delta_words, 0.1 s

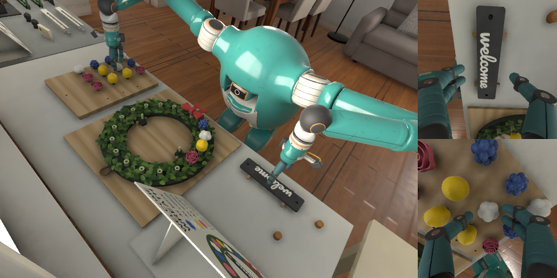R -315 589 925, 1 100 -1, -4 1 100, 50, tips 0 -34 145, 12 33 146, -12 33 146. L 320 570 407, 1 100 0, -68 1 -73, 80, tips 0 49 146, 12 -48 147, -12 -48 147. Base. Camera 1413, 12 74 67, 99 -16 0

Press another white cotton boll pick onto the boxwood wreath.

R down 12 tipaway 0 close 9t500505500i500495500m500495500 L right 0 open 1t500500500i500500500m500500500 B500500500
